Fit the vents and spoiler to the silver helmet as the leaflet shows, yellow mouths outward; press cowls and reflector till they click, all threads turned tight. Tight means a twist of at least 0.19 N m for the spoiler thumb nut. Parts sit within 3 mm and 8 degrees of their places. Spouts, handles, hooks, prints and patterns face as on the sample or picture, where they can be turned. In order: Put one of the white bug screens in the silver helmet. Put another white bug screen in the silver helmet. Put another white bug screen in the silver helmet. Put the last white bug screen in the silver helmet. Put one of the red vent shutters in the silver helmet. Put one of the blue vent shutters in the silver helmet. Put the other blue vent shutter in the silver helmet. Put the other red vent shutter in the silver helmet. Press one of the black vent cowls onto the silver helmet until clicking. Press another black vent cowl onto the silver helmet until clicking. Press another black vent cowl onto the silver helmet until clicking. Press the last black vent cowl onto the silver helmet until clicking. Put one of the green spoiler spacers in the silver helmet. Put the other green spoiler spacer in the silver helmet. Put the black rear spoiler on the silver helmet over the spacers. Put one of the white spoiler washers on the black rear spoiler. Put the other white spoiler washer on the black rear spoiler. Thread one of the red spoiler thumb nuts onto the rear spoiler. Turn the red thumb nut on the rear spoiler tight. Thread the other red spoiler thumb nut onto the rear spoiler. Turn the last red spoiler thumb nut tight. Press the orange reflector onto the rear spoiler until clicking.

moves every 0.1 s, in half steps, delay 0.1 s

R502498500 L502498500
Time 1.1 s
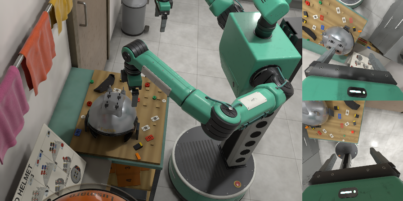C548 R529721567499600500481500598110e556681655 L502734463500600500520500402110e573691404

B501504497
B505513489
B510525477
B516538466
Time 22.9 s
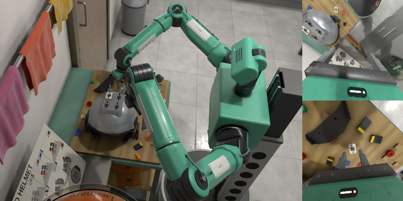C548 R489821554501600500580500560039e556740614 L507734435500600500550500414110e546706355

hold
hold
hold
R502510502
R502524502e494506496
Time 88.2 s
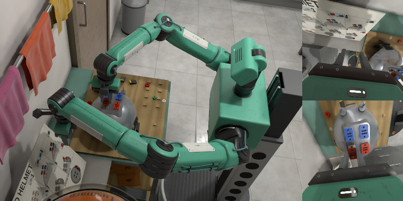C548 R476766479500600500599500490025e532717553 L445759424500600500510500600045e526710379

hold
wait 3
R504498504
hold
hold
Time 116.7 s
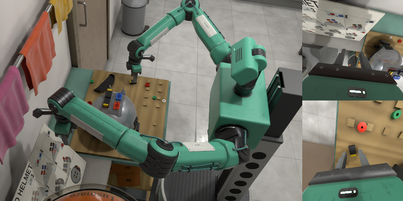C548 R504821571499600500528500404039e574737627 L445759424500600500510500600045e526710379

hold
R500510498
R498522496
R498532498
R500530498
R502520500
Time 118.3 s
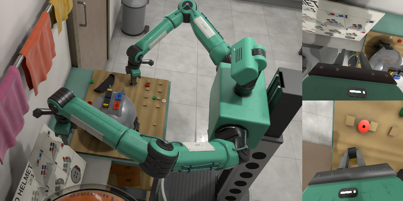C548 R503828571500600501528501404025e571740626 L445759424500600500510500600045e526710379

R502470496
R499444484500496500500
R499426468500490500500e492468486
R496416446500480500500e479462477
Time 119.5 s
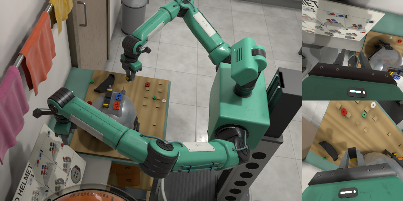C548 R498784535500600501570501429025e558719607 L445759424500600500510500600045e526710379

R481426415500466500500e458466433
R481430411498466500500e460468427
R481432409498468500500
R481438407500468500500
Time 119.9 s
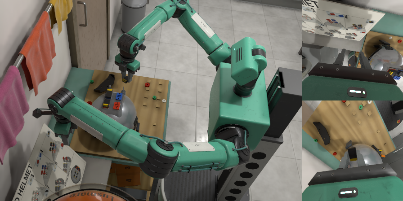C548 R494769517501600500585500448025e549712592 L445760424500600500510500600045e526710379

R481444405500468502500
R483454401498466502500
R483462399498468500500
R483478404500470500500e465498409
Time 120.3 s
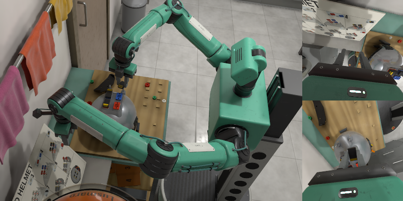C548 R490759495500600500595500470025e541710574 L445759424500600500510500600045e526710379

R485492412500472502500e471500415
R490508428498478502500
R492520446498484502500
R495526470498490500500
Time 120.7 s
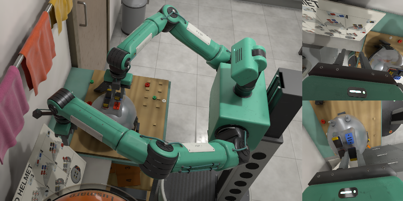C548 R487761479500600500599500486025e536711560 L445760424500600500510500600045e526710379

R500526486500494500500
R502520496
R504512500
R502506502
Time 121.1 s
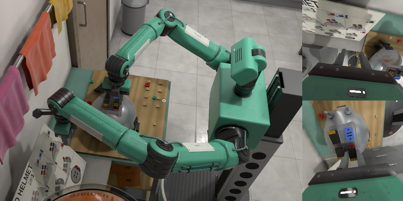C548 R487765477500600500599500489025e535713558 L445759424500600500510500600045e526710379

R502502502
hold
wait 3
R504500506
hold
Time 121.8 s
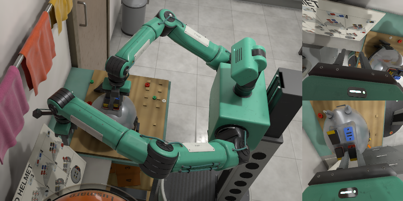C548 R487766477500600500599500489025e535713558 L445759424500600500510500600045e526710379

R504498504
hold
hold
hold
hold
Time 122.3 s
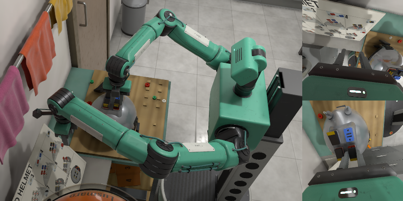C548 R487766478500600500599500489025e535713558 L445760424500600500510500600045e526710379

hold
R502502502
R502506502
R502508502
R502506502
R502506502
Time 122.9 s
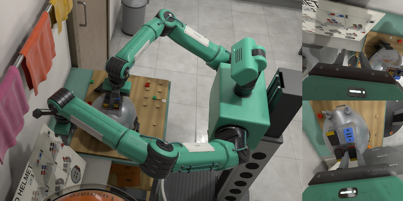C548 R487767478500600500599500489025e534714559 L445760424500600500510500600045e526710379

R502506502
R504510502
R504514502
R502520502
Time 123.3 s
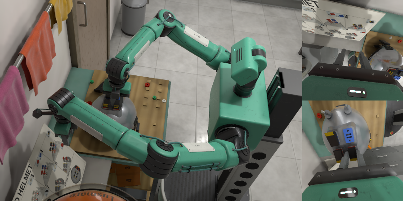C548 R487769478499600500599501489025e534714559 L445759424500600500510500600045e526710379

R502528502
R502532502
R502536502
hold
hold
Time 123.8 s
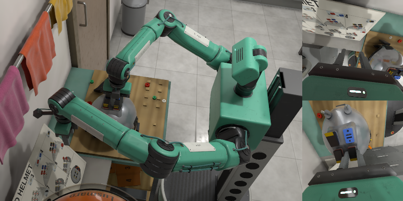C548 R487769478499600500599501489025e534715559 L445759424500600500510500600045e526710379

R502524502
R504514502
R502506502
R502500502500500500510
R504500502498500500508
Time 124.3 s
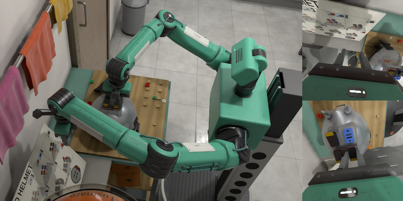C548 R487769478500600501599500489029e534715559 L445760424500600500510500600045e526710379

R504496500 L504496502
hold
hold
hold
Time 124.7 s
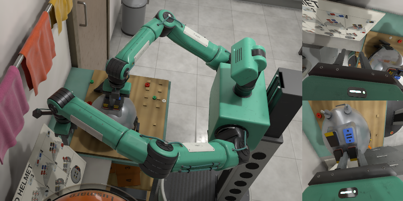C548 R487769478500600500599500489033e534715559 L445759424500600500510500600045e526710379

hold
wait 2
R502486502
R504474502502498500500
R518464495504492502500
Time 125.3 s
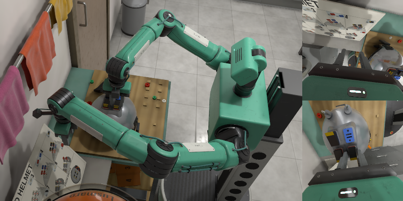C548 R487766478500600500599500489033e534714559 L445759424500600500510500600045e526710379

R534464489506484504520
R559486478508476506500e510476486
R577516472512470506500e507480484
R581548469514466506500
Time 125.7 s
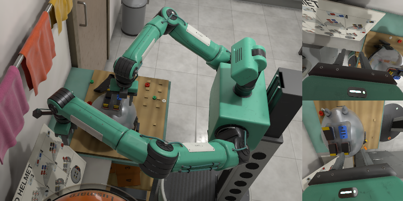C548 R498764473496600506600504505053e537709556 L445759424500600500510500600045e526709379

R573566470514466506500
R563582472514466504500
R553590476516466503500
R543596479516466501500
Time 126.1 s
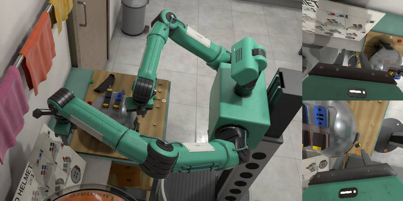C548 R511781467490598516595505530053e534711549 L445759424500600500510500600045e526709379

R533600481516468501500
R523602483516472501500e482538445
R518604487516478501500
R510596492514484504500
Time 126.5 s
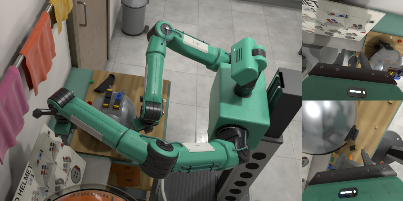C548 R516803463485596525587501549053e531719538 L445760424500600500510500600045e526710379

R504586496510490506500
R500570500508496504500
R500554504506500504500
R500536504
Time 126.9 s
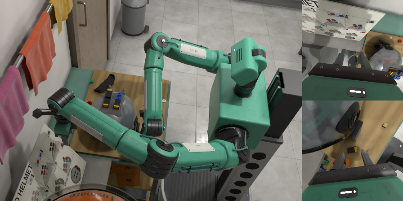C548 R516818463481593531585500553053e528727530 L445759424500600500510500600045e526710379

R500520504
R500510504
hold
hold
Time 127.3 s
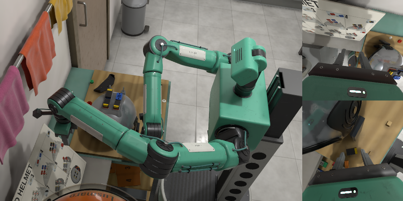C548 R515822463480593531585500553053e528728530 L445759424500600500510500600045e526710379

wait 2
R498508504500498500500
R492520506500496500500
R492526508
R494526508
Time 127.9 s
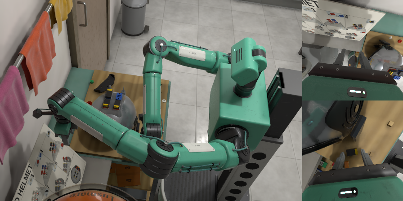C548 R514824464480593531584500555053e527730530 L445759424500600500510500600045e526710379

R498520506
R500510504
hold
hold
